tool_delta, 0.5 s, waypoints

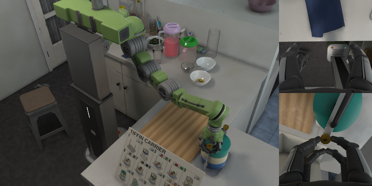R 285 1047 772, -1 100 0, 96 1 -28, 22, tips 18 -18 147, 18 20 146, -18 6 142, -18 -6 142. L -161 1101 1851, 0 100 0, 75 0 -66, 126, tips 18 74 147, 18 -74 147, -18 -74 147, -18 74 147. Base. Camera 1253, -3 66 75, 100 5 0

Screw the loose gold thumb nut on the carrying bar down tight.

R511485500500500624485t500513495i500484494m500496498r500504498 L500500500 B500500500
